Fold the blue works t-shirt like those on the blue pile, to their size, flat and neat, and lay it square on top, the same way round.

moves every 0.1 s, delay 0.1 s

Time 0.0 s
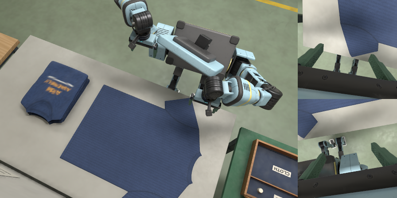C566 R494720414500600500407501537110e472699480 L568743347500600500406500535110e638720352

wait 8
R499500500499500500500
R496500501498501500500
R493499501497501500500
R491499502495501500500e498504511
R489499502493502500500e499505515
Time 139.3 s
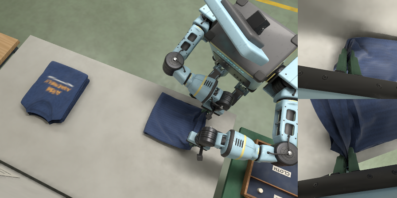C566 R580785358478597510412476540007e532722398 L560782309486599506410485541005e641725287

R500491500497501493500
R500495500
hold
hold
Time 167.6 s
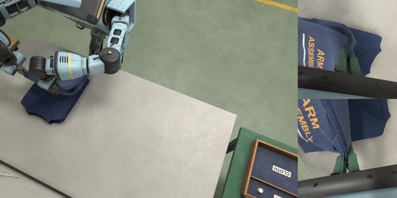C566 R332750399502600505460505408007e295709464 L383750377502600505460505408005e455708392

R493522483 L492522483
R493521484501499500500 L493521484501500499500
R494520485502499499500 L494520485502499499500
R494519485502500499500 L494519486502499499500
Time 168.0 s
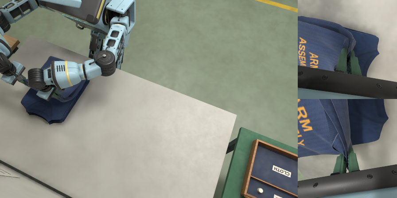C566 R329759392503600508460508409007e300714459 L379759370503600508460508409005e449713392

R495518487502500499500 L494518487502500499500
R496516489502500499500 L495515489502500500500
R496513490502500499500 L496513491502500500500
R497511492 L497511492502500499500
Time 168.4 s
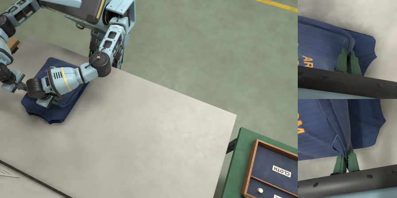C566 R326767386505599511460512409007e306718455 L377767364504599511461512409005e443717393

R498506495 L498506495
hold
R500500500
hold
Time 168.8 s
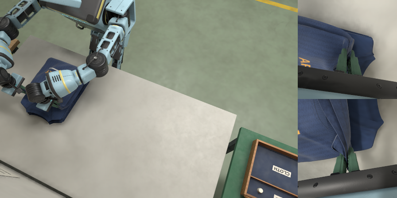C566 R325770384506599512460513409007e309720453 L376770362505599513461514409005e439718394

hold
hold
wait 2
R500500500501499500500
R500500501 L500500501
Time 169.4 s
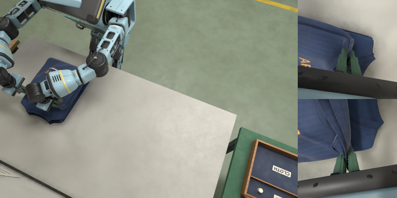C566 R325770384505599512460513409007e309720453 L376770362505599513461514409005e439718394

R501500503500500500500 L501500503 B502500500
R502500505 L502500505 B505500500
R502500506 L502500506 B508500500
R503501507 L503501507 B509500500
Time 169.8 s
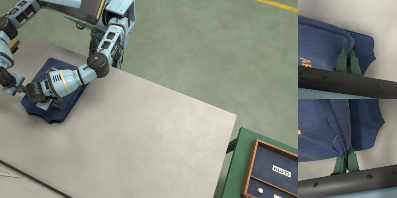C566 R326770385505599512460513409007e307720453 L376770362505599512461513409005e440718393

R504500510e490497505 L504501510 B511500500
R505500512 L506500512 B512501500
R505499513 L506500513 B514501500
R506500513 L506500513 B515500500
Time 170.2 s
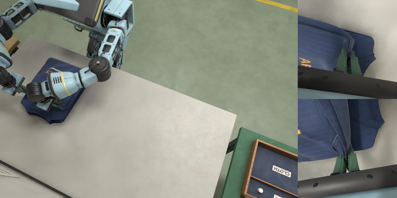C566 R326770384505599512460513409007e301719452 L376770362505599512460513409005e443718388

R506500514 L506500514 B515500500
R505500515 L506500515 B516500500
R507499516 L506500515 B516500500
R507500515 L507500514 B516500500
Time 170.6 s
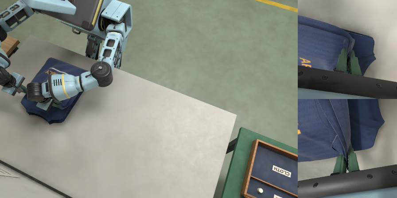C566 R325770384505599512460513409007e294720449 L376770362505599512460513409005e446719381

R506501514 L506500514 B515500500
R505500514 L506500514 B515500500
R505500513 L505500513 B514501500
R505500511 L505500511 B512501500
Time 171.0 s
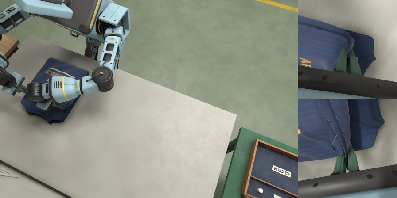C566 R325770385505599512460513409007e287721446 L376770362505599512460513409005e448719374

R505500509e495497505 L505500509 B510500500
R504499509 L504500509 B509500501
R502499507 L502500507 B507500500
R501500504 L502500504 B505500500
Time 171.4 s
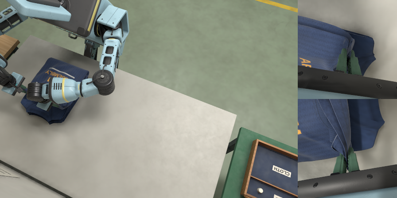C566 R326770384505599512460513409007e283720444 L376770362505599513461514409005e449719370

R501500503
hold
L500500501
hold
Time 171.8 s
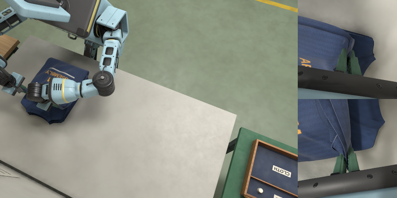C566 R326770385505599512460514409007e282720443 L376770362505599513461514409005e449719368

hold
hold
hold
R500501500502500499500 L500500500502500499500
R499501499504500498500 L499501499503500498500
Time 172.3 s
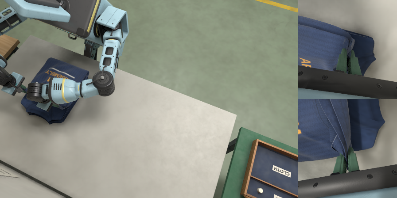C566 R326770384505599513460514409007e282720443 L376770362505599513461514409005e449719368

R499502498505499498500 L499502498504500498500
R499502498505499498500 L499502498505500498500
R499503498506500498500 L499502498506500497500
R498503497506500497500 L498502498507500497500
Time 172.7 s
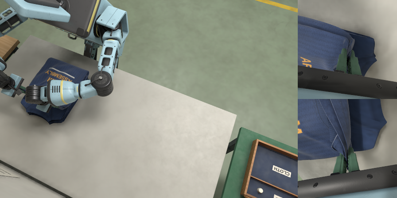C566 R325770384508598519461521410007e284721441 L376770362508598518461520410005e447720369

R498503497507500497500 L498503497507500497500
R498503497507500498500 L498503497507500497500
R499503497507500497500 L499503497507500497500
R498503497507500497500 L498503497507500497500
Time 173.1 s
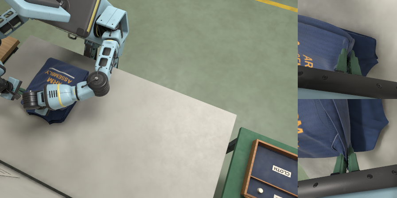C566 R325772383512595528462531413007e288723438 L375771361512595528462531413005e441721369

R498503497508500497500 L498503497507500496500
R498504497508499497500 L498503497507500496500e483499503
R498504497507499497500e514500491 L498503497507500497500
R498503498507500497500e514498492 L498502497507500497500e484498504
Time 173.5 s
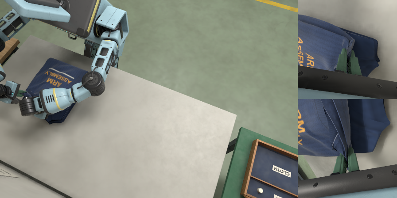C566 R324773382517591539464542417007e293725434 L374773359517591538464542417005e435722370

R498502497507500498500 L499503498507500497500
R498504498506500498500 L499503497507500497500
R499503497506500498500 L499503498506500497500e483500505
R499502498505500498500e516500491 L498502498505500497500
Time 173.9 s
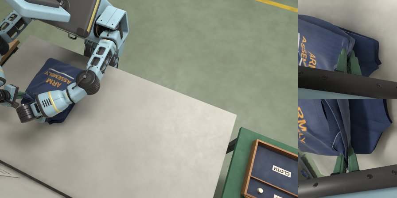C566 R323774381520586548466552422007e299725431 L374774358521586547466552422005e428723372

R499502499505499498500 L498501498504500498500
R498502498504500498500e516496493 L499502499504500499500
hold
L500500500501500499500
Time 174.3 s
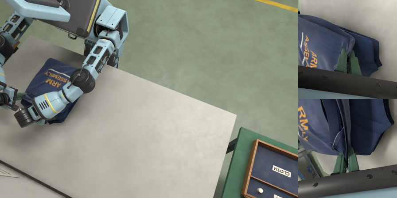C566 R323775380523581554468559426007e306725427 L373774358523582553467558425005e422724374

hold
L500500500
hold
hold
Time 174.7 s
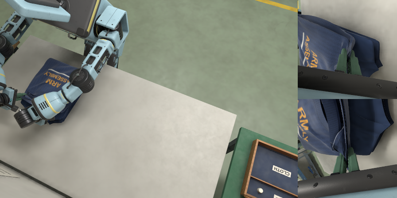C566 R322775380524581554467559426007e307724427 L373774358524581554468559426005e421724375

L500501499
hold
L500501499
hold
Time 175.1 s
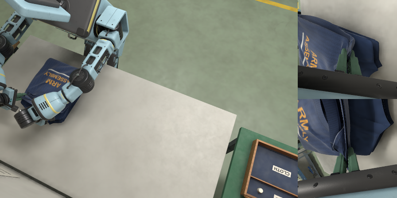C566 R322775380524581554467559426007e307724427 L373775358524581554468559426005e421724375

hold
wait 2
R500499501499499501509 L500499501500500501511
R501498502498499501520 L501498502499500501522e508493497
R501497502497500501500 L501497502497500501500
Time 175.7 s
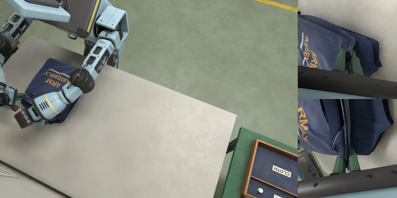C566 R322774380522582553468558425016e306724427 L373775358523581553467558426018e421724375

R501496501496500501514 L501496502496500502513
R500496500494500502500 L501497501494500503500
R500498499492500503506 L500497499492500503506
R498498496490500504500 L497498495491500504500
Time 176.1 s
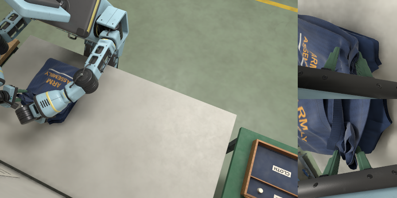C566 R323773380520586547466551421043e300722430 L374773358520586547465551421044e427720373

R497498492490501504500 L495499491490500505500
R495499487489501504500 L494499487489500505500
R494500484489500504500 L494499484489499505500
R492499482490500504500 L493499483490499504500
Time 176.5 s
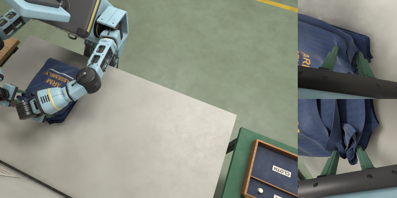C566 R321773376515593533463536415044e295719433 L372773354514593533462536415044e431717371

R493498482491500504500 L492499482491500504500
R493498482492500503500e504494498 L492498482492501503500
R493497483493500503500e505493498 L493497483493500503500
R493495485494500503500 L494494485494500503500
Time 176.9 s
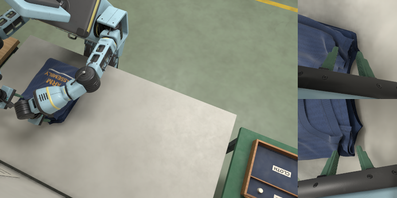C566 R318772369509597521461523411044e296717433 L368772346509597521461523411044e431715372

R495492487493500503500 L495491487494500503500
R497487490492500503500 L496487491492500503500
R497481494492500504500 L497482495491500504500
R500475500491500504500 L500475499491500504500
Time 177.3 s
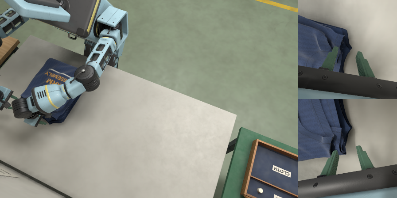C566 R316768364505599511461512409044e297714433 L366767342505599511460512409044e431712372

R501472504490500504500 L502472503491500504500
R501481504493500502500 L501481503494500503500
hold
R500500499 L500501500500500500500
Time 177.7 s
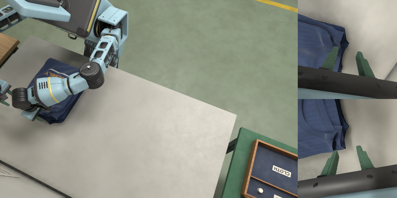C566 R316758365500600500460500408044e291707438 L367758342500600500460500408044e438706371

hold
hold
L500499500
hold
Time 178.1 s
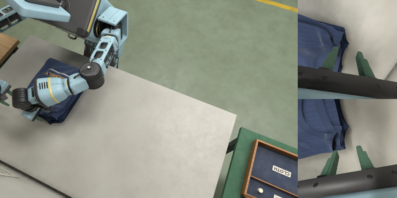C566 R316758364500600500460500408044e291707437 L367759342500600500460500408044e438706371

R501497504500500500508e498493503 L511498503500500500503
R504490513 L531495508
R506483520500500500507 L547491512e551490498
R507482522 L552491514
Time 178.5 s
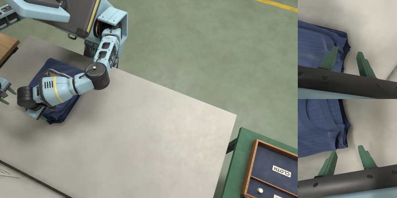C566 R317756368500600500460500408058e289705439 L375757344500600500460500408047e445705371

R506483521500500500508 L551491514500500499504
R506484521 L551493513501500499500
R506483521501500500507 L551492513501500500503
R506483521 L551492514
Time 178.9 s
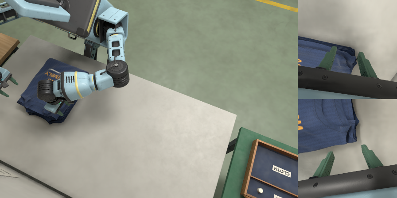C566 R320749377500600500460500408073e284701445 L397754350500600500460500408054e468702372

R506483521500500500507 L551491514
R506483521500500500500 L551491513e547501520
R506483521501500500508e495488511 L551491513500500499505e545501523
R506483521 L551491514
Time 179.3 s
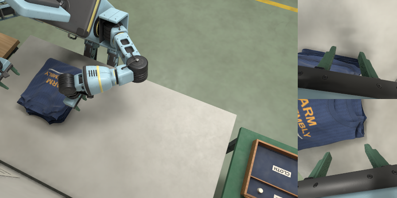C566 R323741386500600500460500408087e281697450 L419750355499600500460499408059e489703378

R506483521500500500507 L551491514
R506484521 L551492513
R506484521501500500507 L551492513501500499505
R506483521 L551491513
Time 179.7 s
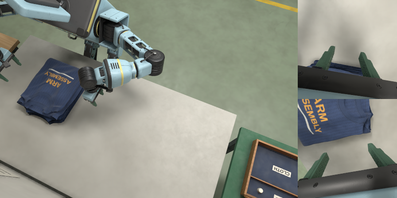C566 R325734395500600500460500408102e279693455 L440746361500600499460499408064e507707390

R506483521500500500508 L551491513
R506484521e498488511 L551491513
R505487516 L540494511
R502493508 L519497505
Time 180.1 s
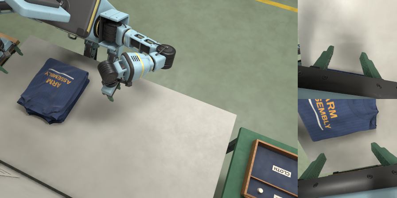C566 R328727404500600499460499408110e277689459 L462742367500600500460500408064e521714403

R500499501501500500500 L504499500500500499503
R499501499
hold
hold
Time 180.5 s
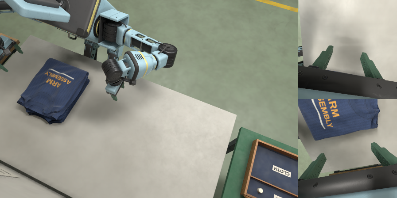C566 R328726405500600500460500408110e277687460 L464742367500600500460500408067e524716407

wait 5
L500500501
hold
hold
hold
R499500496493498502500
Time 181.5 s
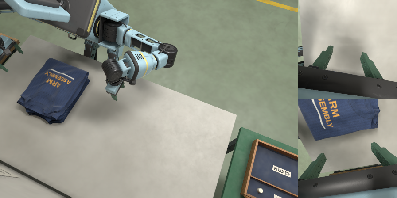C566 R328726405500600500460500408110e277687460 L464742367500600500460500408067e524716407

R497500493487497504500
R496500493485496504500
R496500492484496504500
R497500492484496504500
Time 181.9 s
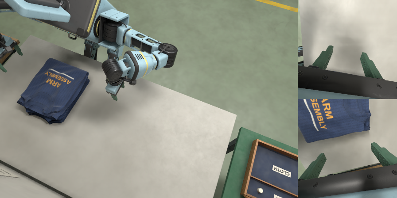C566 R327726402495599486464485408110e275687463 L464742367500600500460500408067e524716407

R497499492484497504500
R497499492485497505500e493499512
R497499492485496505500e494498512
R497499493485496504500
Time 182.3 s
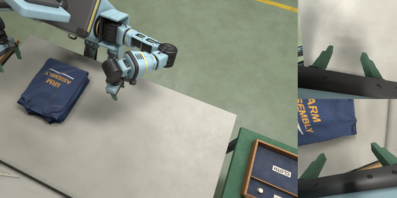C566 R326726399490592463471461413110e272688467 L464742367500600500460500408067e524716407

R496499493484496504500
R497499493484496504500
R497498493485497504500
R497498493485497505500
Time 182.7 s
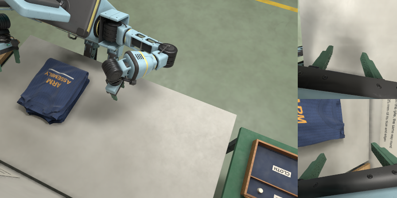C566 R324726396487580442479440422110e269690472 L464742367500600500460500408067e524716407

R498498493485496504500
R499499496491497502500
hold
hold
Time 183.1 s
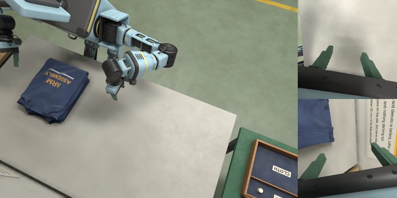C566 R323725393486567427486426434110e266693475 L464742367500600500460500408067e524716407

R498500500498506501500
R495499501497512502500
R494499501497514502500
R495499501497514502500e511489488
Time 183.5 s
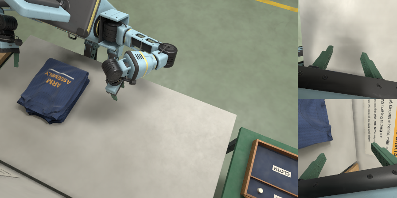C566 R322725393478565427482424438110e268692473 L464742367500600500460500408067e524716407

R495500501497514502500e512489487
R495500502497514502500e512490487
R494499502497515502500
R494499502497515502500
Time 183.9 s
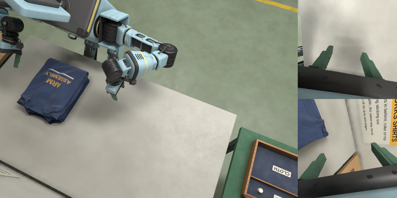C566 R320724394462561430472420446110e272687468 L464742367500600500460500408067e524716407

R495499502497514502500
R494500502497514502500
R494500502497514502500
R495500502497513502500
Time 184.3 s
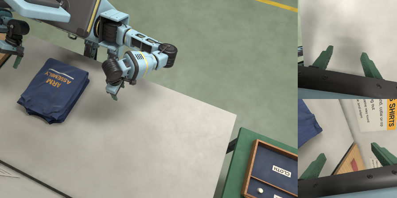C566 R318724395446556437464417457110e278685461 L464742367500600500460500408067e524716407

R497500501498508501500
R499500501499503501500
hold
hold
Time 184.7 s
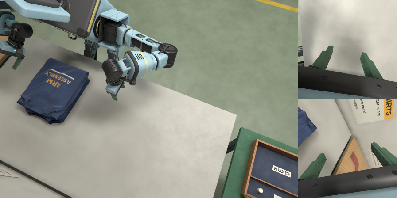C566 R316724396437553443461415465110e281684458 L464742367500600500460500408067e524716407

R503507498505497496489 L484502499500500500493
R505514495511495492478 L469505498500500500487
R504517494513495491500 L461506497
R504517495512494491488 L461506497500500500494e481485478
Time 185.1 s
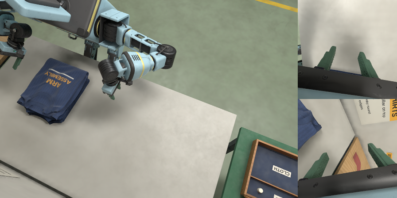C566 R318727395442560445458420457089e280686458 L458743367500600500460500408054e521714403

R505516496512494492500 L463506498500500501500e479485479
R505515496512494492489 L463505498500500501494e478487479
R505515495512494491500 L463506498e474488478
R505516495512494491489 L462506497500500501493
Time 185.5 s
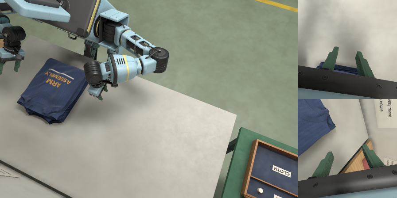C566 R319734393455576453453435440066e277690458 L442745366500600500460500408042e511708393

R505516496513494491500 L463506497
R505515497513494491489e499508497 L463506498500500500494
R505514497512494491500 L463506498
R505515496512494491489 L463506498500500501494
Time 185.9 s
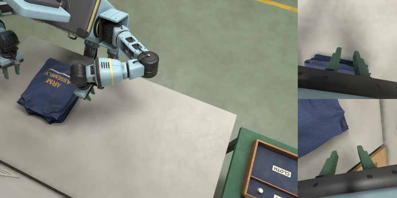C566 R322741391470589466451455425044e276695456 L426748365500600500460500408029e499704384

R505515496512494492500 L463506498500500501500e468492485
R506515497512494492489 L463506497500500500494
R505514497512495491500 L463506497
R505514497512495491489 L462506498500500501494
